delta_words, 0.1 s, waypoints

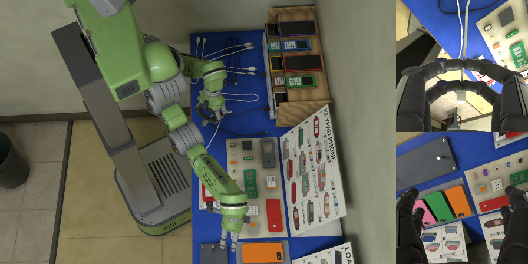R 25 1520 429, 0 100 0, 29 0 96, 126, tips 18 -74 147, 18 74 147, -18 74 147, -18 -74 147. L -48 1520 859, -8 99 -13, 82 -1 -57, 0, tips 19 8 131, 18 -6 130, -18 -8 131, -18 7 131. Base. Camera 2527, -6 88 46, 100 6 0

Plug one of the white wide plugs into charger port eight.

R right 1 down 1 near 1 ccw 1i500500500m500500500r500500500 L right 2 away 12 tipaway 2 ccw 10t500490493i500513491m500515490r500485490 B500500500
